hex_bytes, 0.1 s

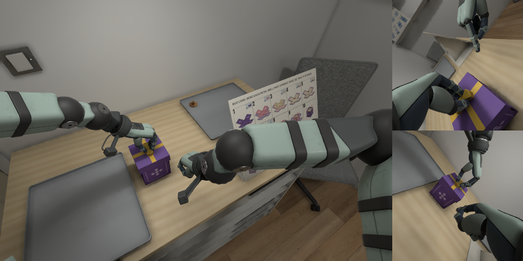R -15 484 280, 0 100 0, -51 0 86, 0, tips 27 66 79, 24 90 104, 5 34 54, -8 31 49. L -156 484 386, 2 100 2, -89 2 -46, 9, tips 13 -26 105, 18 -48 106, 3 -47 106, -11 -50 102. Base. Camera 612, 0 72 70, 100 0 0

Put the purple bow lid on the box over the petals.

800800800800800800FFF800800800800800800800800800800800800801805825800800800FFF800800800800800800800800800800800800800800800
